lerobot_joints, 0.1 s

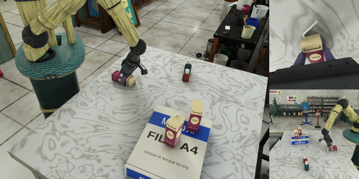R joints -64 48 3 104 7 47 16, 202 401 20, -24 -23 -94, 70 -71 -1, 51. Torso joints 741. Camera 1076 218 679, -75 20 -63, 26 97 0
{"j1.pos": -64.4, "j2.pos": 47.6, "j3.pos": 3.1, "j4.pos": 104.1, "j5.pos": 7.2, "j6.pos": 46.9, "j7.pos": 16.3, "grip.pos": 47, "t1.pos": 741.5}

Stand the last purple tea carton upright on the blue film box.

{"j1.pos": -64.4, "j2.pos": 47.7, "j3.pos": 3.1, "j4.pos": 103.9, "j5.pos": 7.2, "j6.pos": 47.0, "j7.pos": 16.3, "grip.pos": 36, "t1.pos": 741.4}
